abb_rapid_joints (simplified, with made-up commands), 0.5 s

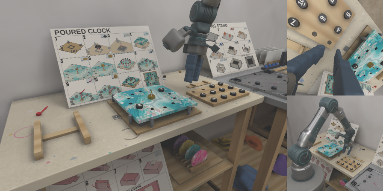R joints 23 41 106 20 39 -34, 535 -154 55, 3 22 -98, 9 97 22, 31. Torso joints 212. Base. Camera 253 497 280, 57 -72 -39, -79 -62 -2
MoveAbsJ [22.7,40.6,105.6,20.0,38.6,-33.7], v10, fine, tool0;
g_MoveTo 31.2;
Set_torso [212.4];
Set_base [0.0,0.0,0.0];

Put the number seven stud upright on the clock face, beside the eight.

MoveAbsJ [33.4,42.9,103.2,11.1,43.6,-60.2], v300, fine, tool0;
Set_base [-0.1,-0.2,0.0];
